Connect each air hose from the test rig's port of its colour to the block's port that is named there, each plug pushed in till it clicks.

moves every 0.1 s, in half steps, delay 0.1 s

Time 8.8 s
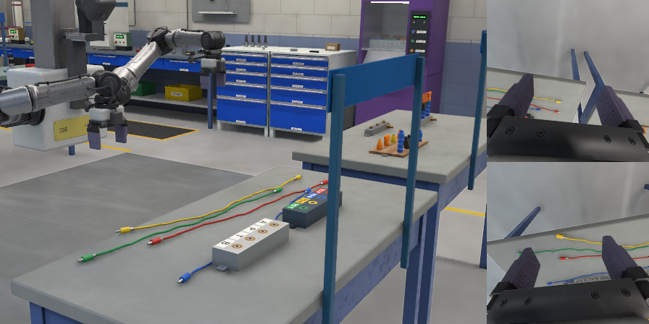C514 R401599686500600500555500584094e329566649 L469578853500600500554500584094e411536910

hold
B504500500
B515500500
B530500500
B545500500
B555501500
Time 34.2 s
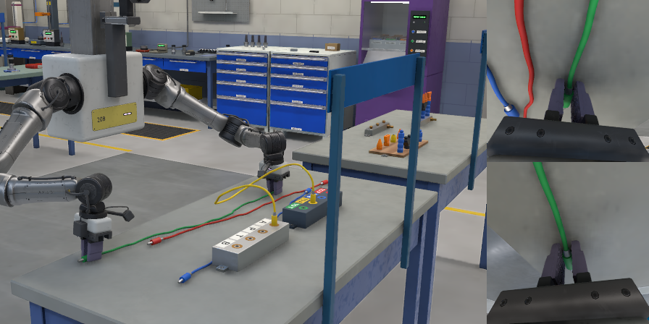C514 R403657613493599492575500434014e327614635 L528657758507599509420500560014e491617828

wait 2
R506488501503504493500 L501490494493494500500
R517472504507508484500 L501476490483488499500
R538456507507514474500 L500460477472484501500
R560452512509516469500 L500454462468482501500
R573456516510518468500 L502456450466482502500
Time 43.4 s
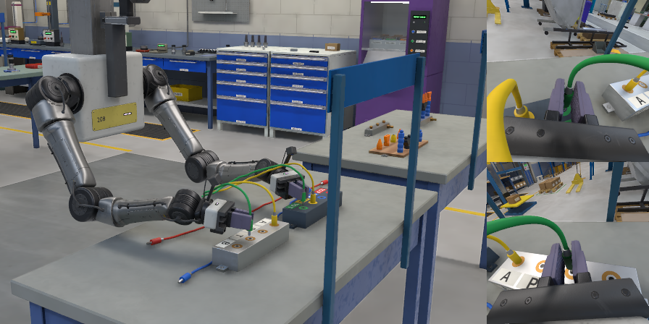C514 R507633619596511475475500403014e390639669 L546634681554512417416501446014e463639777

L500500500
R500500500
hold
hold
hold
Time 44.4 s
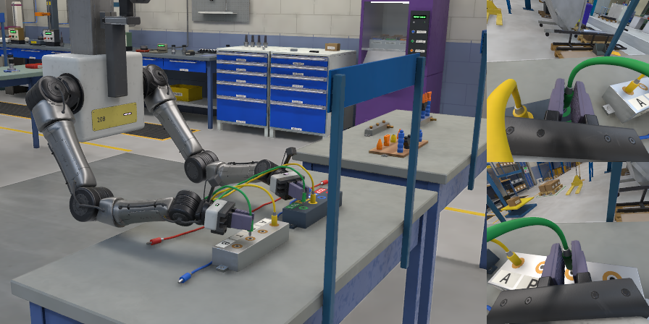C514 R507633619596511475474501403014e391639669 L546634681554512417416501445014e463639777

hold
hold
hold
hold
hold
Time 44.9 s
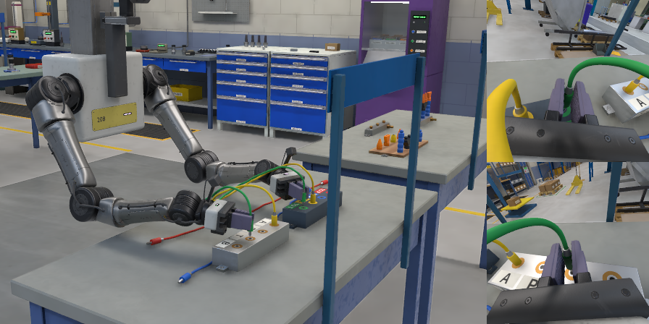C514 R507633619596511475474501403014e391639669 L546634681554512417416501445014e463639777

hold
R500504500 L502502499498500501500
R500508500497500499500 L503506498
R500516500 L502514499
R500520500500500500500 L500518500
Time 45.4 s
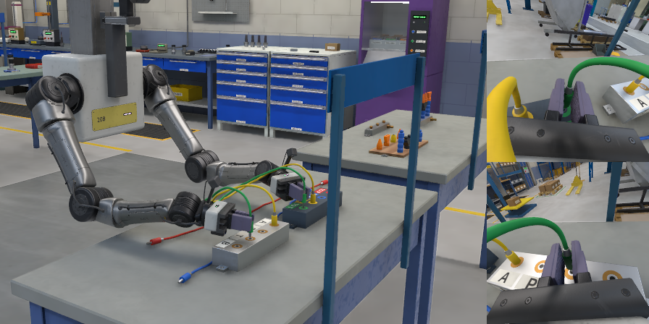C514 R507635619596510475474500403014e390639669 L546635681554511417416500445014e463639777

R498514501 L500514500
L501506502
L501504502500500500500
hold
hold
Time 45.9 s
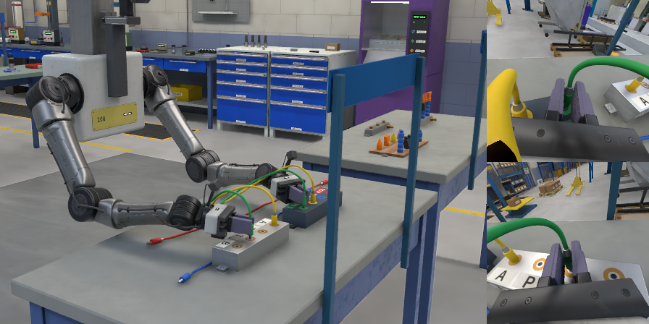C514 R507636619596510475475500403014e390639669 L546637681554511417416500446014e464639778

R497520499 L498520501
R496534500500500504500 L498534504503500501500
R494540501 L496542505504500502500
R492542503 L497544507505500504500
R491542501501500506500 L494546506
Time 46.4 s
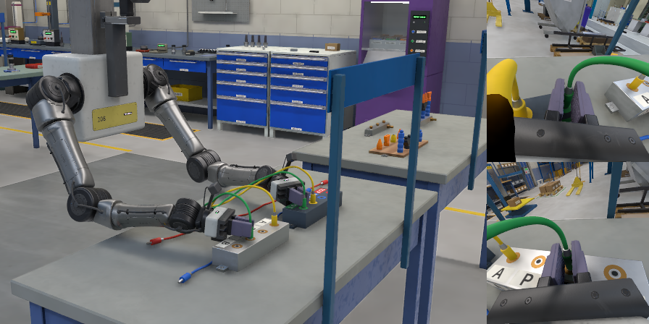C514 R507639619596509475475500403014e389639668 L546639681554509416416500446014e464639779

hold
hold
hold
R496516500500500504500 L497518502
R500500500 L500502500504500502500
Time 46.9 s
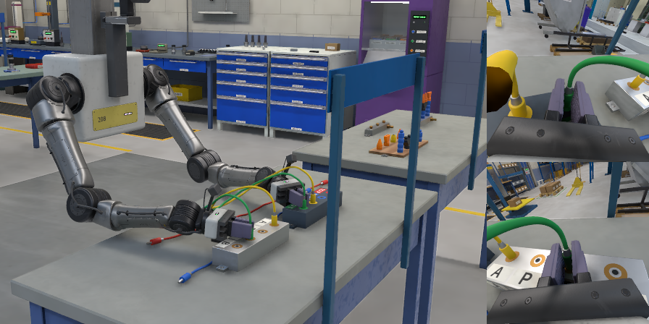C514 R507639619596509475475500403014e388640668 L546639681554509416416500446014e464639779

R500498500 L499498498
R500496500
R500496500500500500500
hold
hold
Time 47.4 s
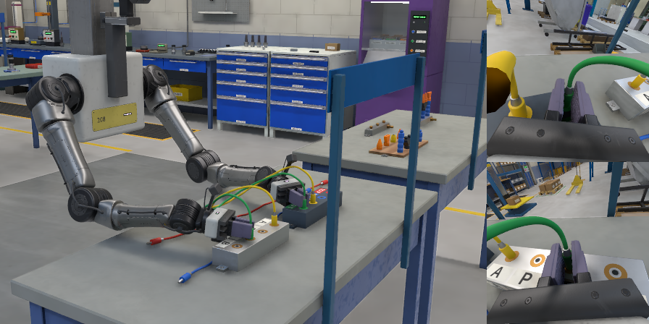C514 R507639619596510475475500403014e390639668 L546639681554511417416500446014e464639778

R500496500500500500512 L500498500500500500512
hold
hold
L500498500
hold
L500502500
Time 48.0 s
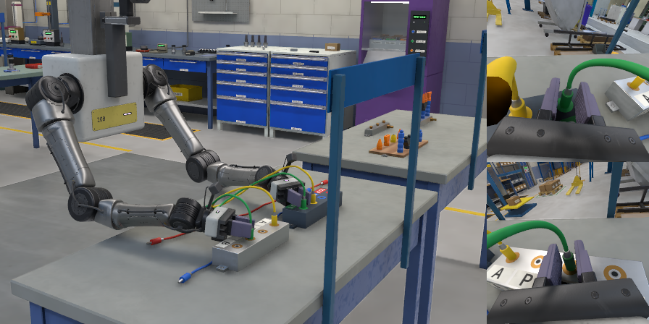C514 R507638619596510475475500403026e390639668 L546639681554511417416500446026e464639778

R498502501 L498502501
R489502502 L491500512504502500500
R480500505 L482498528512506500500
R466500509498496508500 L474498549521512499500e498522550
R457496515496492517500 L474498564529518498500
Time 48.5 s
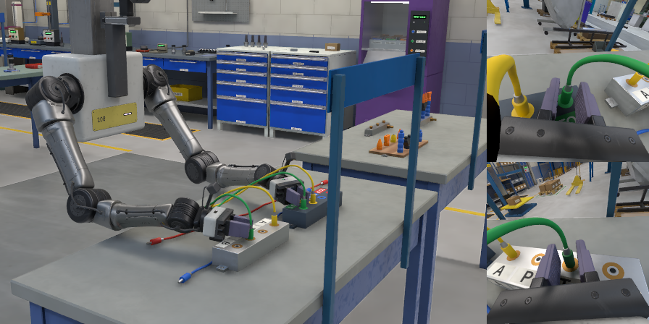C514 R506638620596510475475500403026e388641669 L545639682553513416416501446026e462641780

R453496515491488524500e457510484 L480496574533522496500
R455496514490484530500 L487496574533522496500
R454496512490482532500 L497500575532520499500
R453496515492482533500 L503502573534520498500
R452496518492482533500 L510502576534522498500
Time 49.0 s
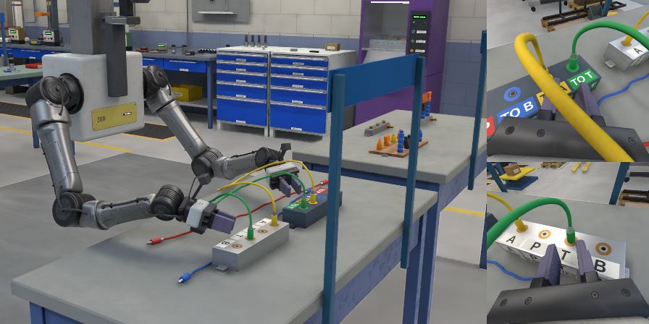C514 R493637624594530484487489401026e378643665 L540638702539536415408516465026e468642799

R451494516491482534500 L514502579534522498500
R451494516490482532500 L517504577532522499500
R450496515491482534500 L520504574531520497500
R450496515491482534500 L523504575533520496500
R451496516491482534500 L524504577534520498500
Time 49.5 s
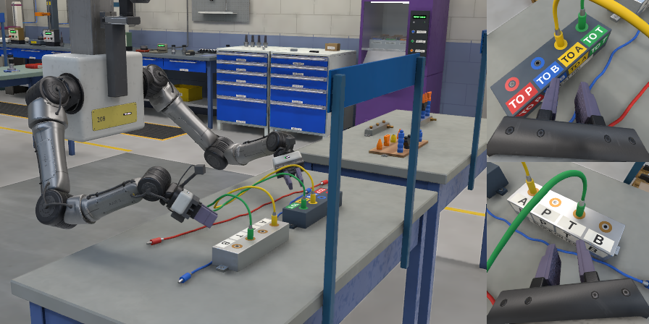C514 R480636628583556495507480402026e370639656 L544639722525560424404526489026e479634814

R452496518492482533500e477470460 L526504576534520498500e537454541
R451496519492482533500 L528506575534520498500
R448498516491482534500 L529506574534522498500
R450498517491482534500 L529506574532520499500
R450500517492482533500 L530506575532520499500
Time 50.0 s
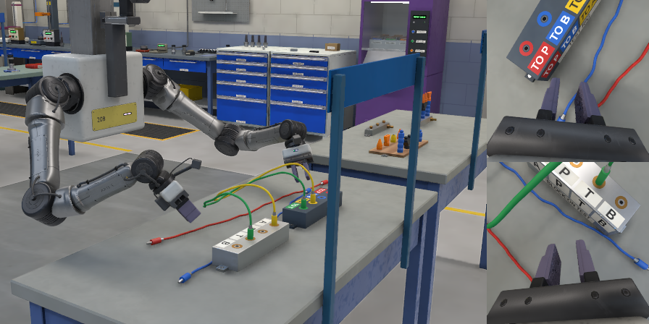C514 R467635632562578500529477407026e364632647 L551640741514580442405528515026e488623824

R449502520492482533500 L532506574533520496500
R451504519490482532500 L534508573533520496500
R451506519490482532500 L535508572534520498500
R451510519491482534500 L537506574534520498500
R451514519492482533500 L537506574534520498500
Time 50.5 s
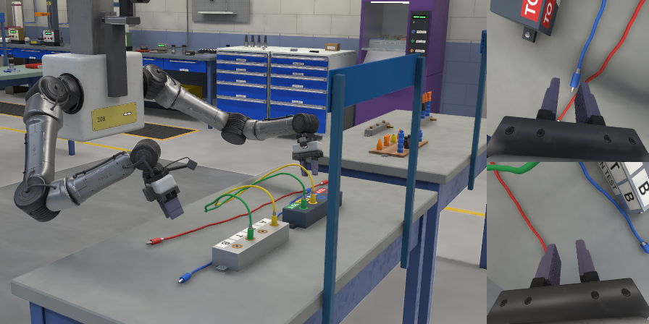C514 R453636637537593501550481415026e362626641 L559642761507593465411522539026e493613828

R455522519492482533500 L538508573533520496500
R461530517491482534500 L540510567533520496500
R474534511491482534500e512478485 L538512561534520498500
R486532504491484531500e521468480 L533510550531518497500
R494524499492486529500e523466481 L526510531527516498500
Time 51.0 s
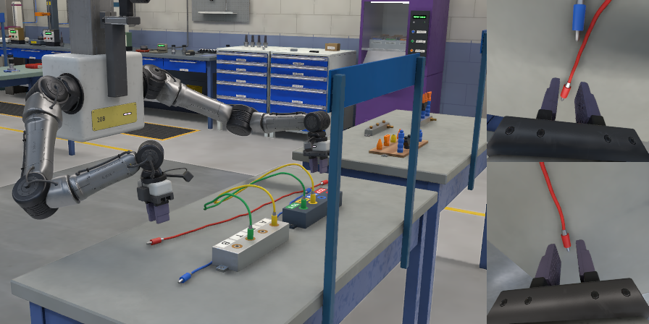C514 R443642642508600496567492426026e362623639 L569644779506600493420509560026e498605826

R499516498495488522500e524470485 L518510517522514498500
R500508500497494511500e513480490 L510508508513508499500
hold
R500502500500500500500
hold
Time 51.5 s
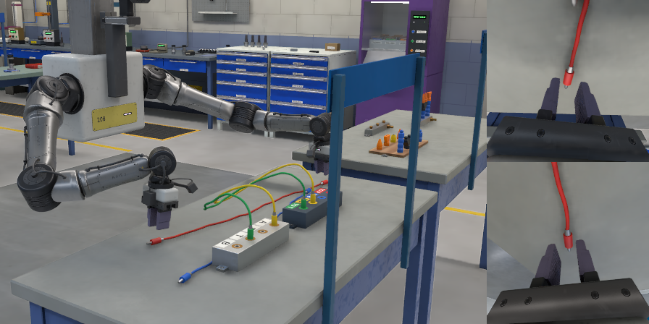C514 R442646642493599492573500432026e366616635 L573646784507599509427499568026e500602822

R502504499500502500500 L500502500
R502518499500512500500 L499520498
R502536499500520500500 L496538498
R500546500500516500500 L494546499
R500542500 L497542499
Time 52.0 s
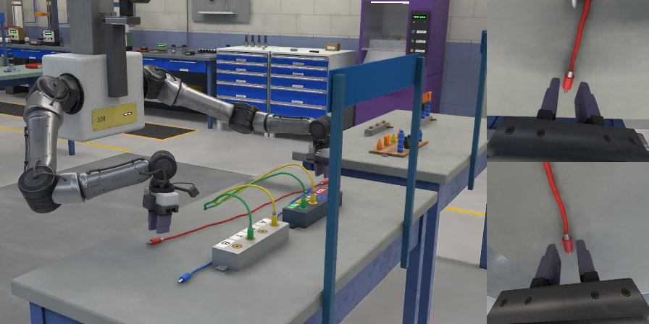C514 R443650641492599492568500427026e366618636 L573650784507599508426500568026e499604822

R500532500 L500532500
R502520499 L500522500
R502510499 L500510500
R500504500
R500502500500502500474 L500502500500500500474
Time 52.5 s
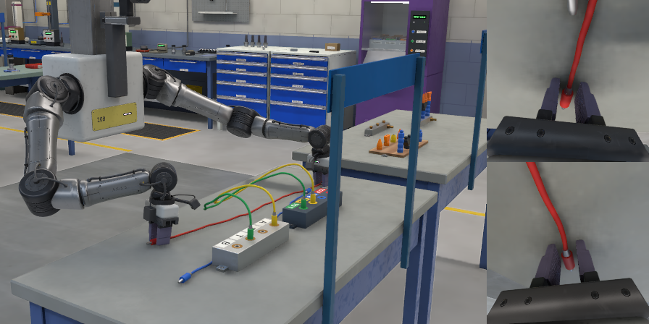C514 R443657641492599493566500425026e366621638 L572657784507599508426500568026e498606820

hold
hold
hold
hold
hold
